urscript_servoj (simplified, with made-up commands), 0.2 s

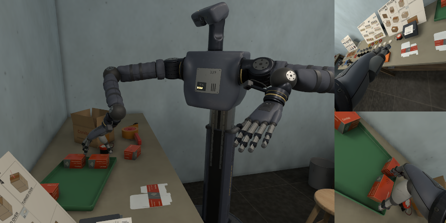R joints 81 57 -110 108 44 -89 113, 483 -368 884, -15 -10 -98, 58 -81 0, 96, tips 15 -10 123, 21 103 125, 4 104 126, -12 105 122, -28 101 104. L joints 45 86 -44 134 64 -61 41, 440 302 1062, 5 -1 -100, -98 21 -5, 29, tips 56 -104 74, 27 -144 97, 5 -153 102, -17 -145 97, -40 -124 84. Torso joints 751. Base. Camera 1092 430 1320, -80 -54 -25, -56 83 1
right: servoj([1.4067, 0.9901, -1.9195, 1.8800, 0.7735, -1.5450, 1.9761])
right: rq_move(0)
right: set_thumb([0.015, -0.010, 0.123])
right: set_index([0.021, 0.103, 0.125])
right: set_middle([0.004, 0.104, 0.126])
right: set_ring([-0.012, 0.105, 0.122])
right: set_little([-0.028, 0.101, 0.104])
left: servoj([0.7891, 1.5057, -0.7661, 2.3447, 1.1201, -1.0585, 0.7170])
left: rq_move(177)
left: set_thumb([0.056, -0.104, 0.074])
left: set_index([0.027, -0.144, 0.097])
left: set_middle([0.005, -0.153, 0.102])
left: set_ring([-0.017, -0.145, 0.097])
left: set_little([-0.040, -0.124, 0.084])
set_torso([0.751])
set_base([0.000, 0.000, 0.0000])

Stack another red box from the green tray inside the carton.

right: servoj([1.3533, 0.9650, -1.9251, 1.8362, 0.7407, -1.5112, 2.0073])
right: set_little([-0.028, 0.103, 0.104])
left: servoj([0.7884, 1.5081, -0.7663, 2.3451, 1.1207, -1.0560, 0.7168])
left: rq_move(176)
left: set_thumb([0.055, -0.104, 0.074])
left: set_middle([0.005, -0.154, 0.101])
